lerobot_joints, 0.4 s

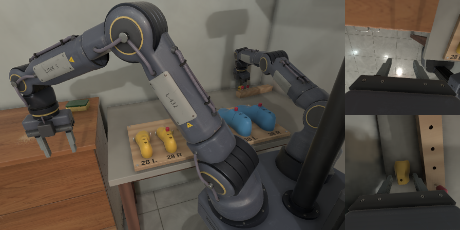R joints 11 69 -26 22 -5 77 82, 679 -453 20, 7 -22 -97, -98 17 -10, 56. L joints 17 21 -34 77 -2 71 -58, 376 560 130, 0 0 -100, -18 -98 0, 60. Torso joints 403. Base. Camera -195 458 499, 79 -38 -49, -45 -89 -3
{"right_j1.pos": 11.0, "right_j2.pos": 68.8, "right_j3.pos": -26.3, "right_j4.pos": 21.7, "right_j5.pos": -5.3, "right_j6.pos": 76.8, "right_j7.pos": 82.3, "right_grip.pos": 51, "left_j1.pos": 17.1, "left_j2.pos": 20.9, "left_j3.pos": -34.1, "left_j4.pos": 76.7, "left_j5.pos": -1.8, "left_j6.pos": 70.8, "left_j7.pos": -57.8, "left_grip.pos": 54, "t1.pos": 402.6, "forward.pos": 0.0, "left.pos": 0.0, "turn_left.pos": 0.0}

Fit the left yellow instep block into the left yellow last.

{"right_j1.pos": 10.9, "right_j2.pos": 68.9, "right_j3.pos": -26.3, "right_j4.pos": 21.5, "right_j5.pos": -5.3, "right_j6.pos": 77.0, "right_j7.pos": 82.3, "right_grip.pos": 15, "left_j1.pos": 17.1, "left_j2.pos": 20.9, "left_j3.pos": -34.1, "left_j4.pos": 76.7, "left_j5.pos": -1.8, "left_j6.pos": 70.8, "left_j7.pos": -57.8, "left_grip.pos": 54, "t1.pos": 402.7, "forward.pos": 0.1, "left.pos": 0.0, "turn_left.pos": 0.0}
